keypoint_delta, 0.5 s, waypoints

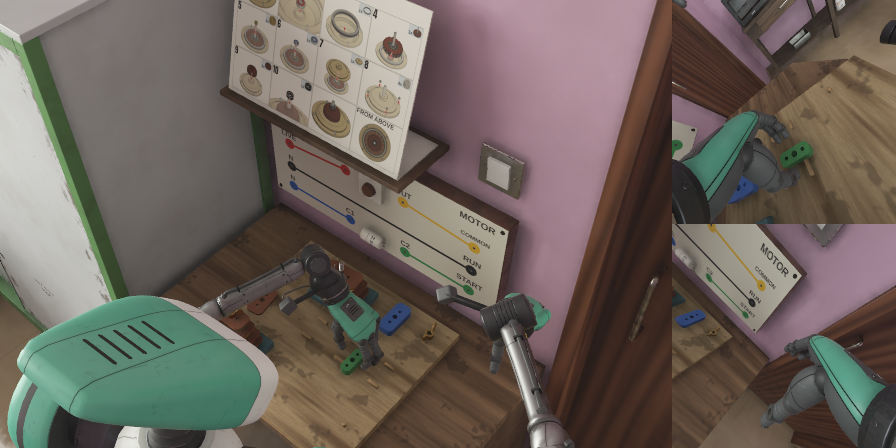R 250 1112 789, 0 100 0, 48 0 88, 96, tips 15 -12 123, 21 106 124, 4 106 125, -13 107 122, -28 104 102. L -8 1333 922, 0 100 0, -76 0 65, 49, tips 15 -15 124, 24 -79 125, 6 -79 125, -10 -40 66, -22 -40 59. Base. Camera 1385, -2 72 69, 100 3 0

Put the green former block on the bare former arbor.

R500500500 L499517501511500491489500510t500493500i500507500m500509500r500500499l500500500 B500499500
